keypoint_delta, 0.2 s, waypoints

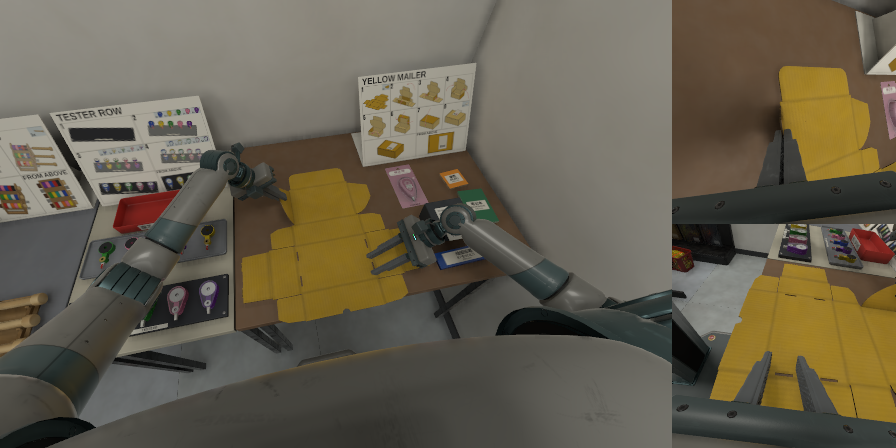R 109 720 314, -70 70 -13, -19 0 98, 40. L -180 713 547, 41 87 28, 86 -47 18, 2. Base. Head -12 58. Camera 762, 0 85 53, 100 0 0

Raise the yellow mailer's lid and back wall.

R500501498502500498501501498 L500500501495503499503499500 B500500500
